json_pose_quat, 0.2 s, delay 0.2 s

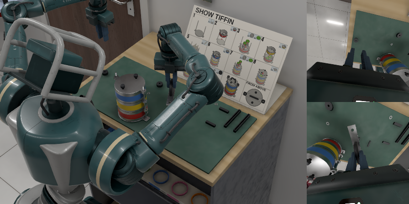R 478 -59 155, -5 -3 -100, 51 -86 1, 11. L 512 308 198, 1 0 -100, -4 -100 0, 21. Base. Camera -457 -809 1177, 55 49 -68, 63 -77 -6
{"right": {"position": [0.478, -0.059, 0.155], "rotation": [0.010, 0.964, 0.264, -0.027], "gripper": 0.011}, "left": {"position": [0.512, 0.308, 0.198], "rotation": [0.002, -1.000, 0.022, -0.003], "gripper": 0.021}, "base": [0.000, 0.000, 0.000]}

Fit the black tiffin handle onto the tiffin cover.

{"right": {"position": [0.453, -0.023, 0.193], "rotation": [0.009, 0.916, 0.400, -0.019], "gripper": 0.000}, "left": {"position": [0.512, 0.308, 0.199], "rotation": [0.002, -1.000, 0.006, -0.003]}}
